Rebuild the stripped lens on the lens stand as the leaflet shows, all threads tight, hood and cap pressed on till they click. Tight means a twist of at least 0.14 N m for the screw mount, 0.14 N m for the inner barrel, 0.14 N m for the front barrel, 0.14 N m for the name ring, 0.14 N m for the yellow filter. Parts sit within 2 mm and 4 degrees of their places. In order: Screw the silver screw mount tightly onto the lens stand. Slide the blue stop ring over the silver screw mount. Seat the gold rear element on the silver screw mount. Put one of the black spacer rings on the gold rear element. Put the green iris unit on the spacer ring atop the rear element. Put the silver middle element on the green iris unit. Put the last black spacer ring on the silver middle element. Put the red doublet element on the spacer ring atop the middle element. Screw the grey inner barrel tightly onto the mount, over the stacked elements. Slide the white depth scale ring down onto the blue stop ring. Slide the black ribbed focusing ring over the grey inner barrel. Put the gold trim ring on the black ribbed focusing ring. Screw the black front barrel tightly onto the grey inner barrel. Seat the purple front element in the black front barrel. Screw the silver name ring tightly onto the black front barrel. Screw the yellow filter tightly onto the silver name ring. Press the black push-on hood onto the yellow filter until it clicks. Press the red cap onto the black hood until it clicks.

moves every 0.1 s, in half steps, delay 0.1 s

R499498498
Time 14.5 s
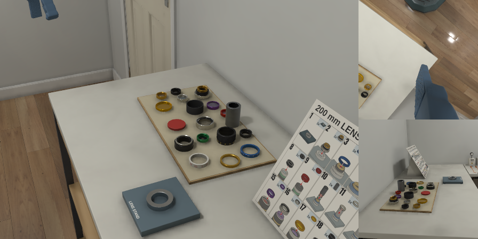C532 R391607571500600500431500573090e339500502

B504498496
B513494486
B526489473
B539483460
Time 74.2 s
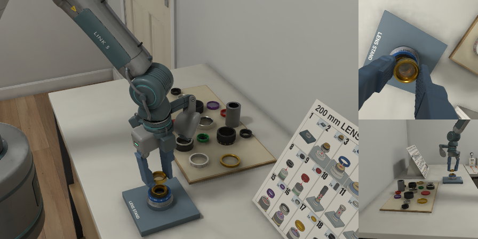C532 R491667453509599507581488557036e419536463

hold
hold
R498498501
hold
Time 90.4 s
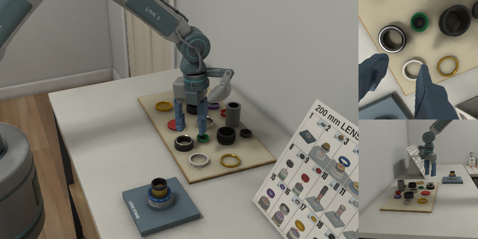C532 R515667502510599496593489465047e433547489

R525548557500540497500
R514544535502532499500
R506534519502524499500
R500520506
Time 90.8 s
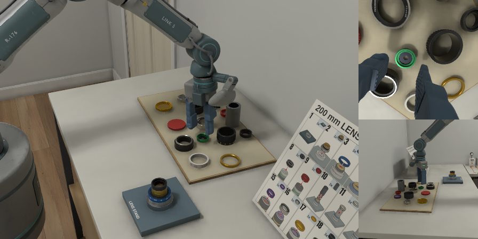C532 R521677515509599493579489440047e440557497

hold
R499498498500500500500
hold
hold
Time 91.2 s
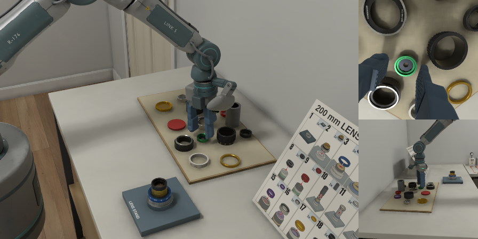C532 R521680516509599493576489436047e442559498

hold
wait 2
R497496497
hold
hold
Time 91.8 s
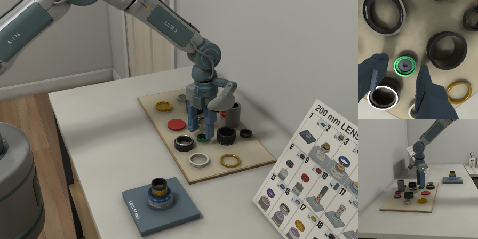C532 R521680516508599493576489436047e442559498

hold
R498498501
R498502501
R498506501
R498510501
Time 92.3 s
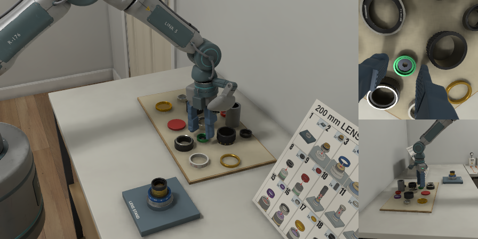C532 R521680516508599493576489436047e442559498

R497510500
R497510500
R497510500
R499510498
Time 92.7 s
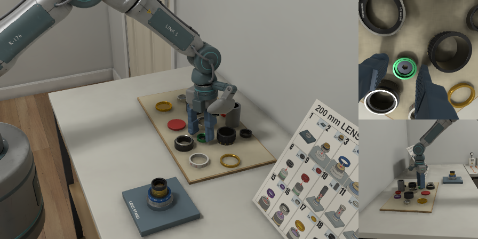C532 R521683516508599493576489436047e443561498

R499510498
hold
hold
hold
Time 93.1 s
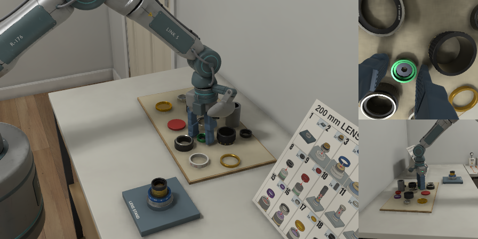C532 R521685516508599493576489436047e444562498

R498496501500500500477
hold
hold
R497498500
hold
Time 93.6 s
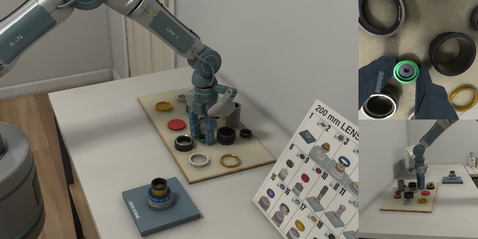C532 R521685516508599493576489436036e444562498

hold
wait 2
R497482500
R496462495
R491440487
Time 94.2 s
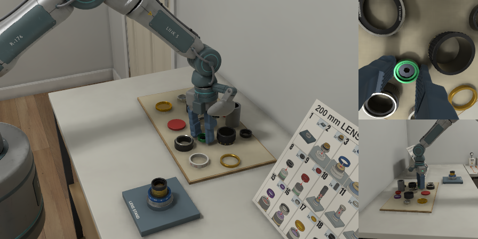C532 R521683516508599493576489436036e443562498

R485430471
R474422446
R463424421
R454430400
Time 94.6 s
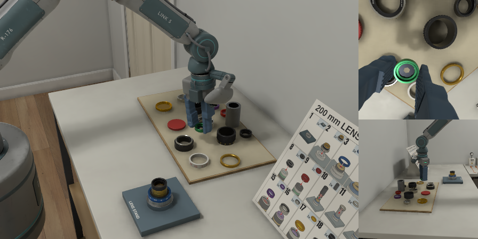C532 R518669508509599493576489436036e437553494

R447442390
R445454381
R443464378
R443472375
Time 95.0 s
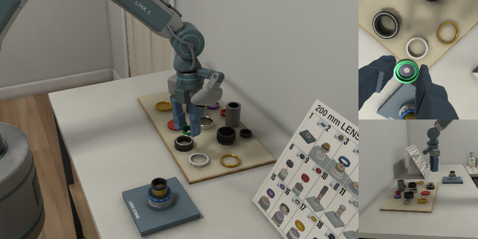C532 R508659485509599493576489436036e426541482

R441482376
R444494379
R446506385
R455518404
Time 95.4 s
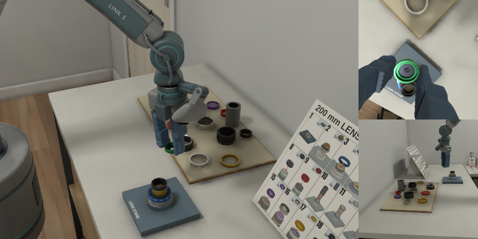C532 R497656461509599493576489436036e417534472

R463526423
R475532453
R485532473500500500500
R492520491
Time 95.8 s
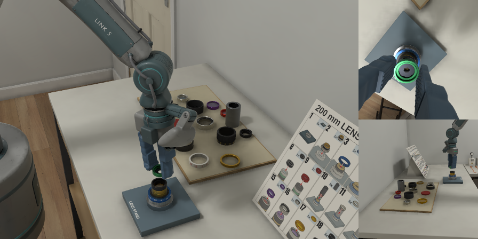C532 R491662447508599493576489436036e416534465

R497506497
R497498500
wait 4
R498498504
hold
